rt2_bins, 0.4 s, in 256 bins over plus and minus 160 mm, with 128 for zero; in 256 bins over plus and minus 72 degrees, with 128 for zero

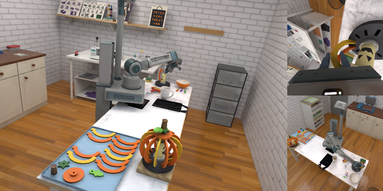R 391 647 135, -43 54 -72, -8 -82 -57, 33. Base. Camera 133 -1581 738, 2 92 -38, 99 2 11

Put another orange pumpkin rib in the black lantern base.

0 149 115 146 124 130 125 179 128 128 128
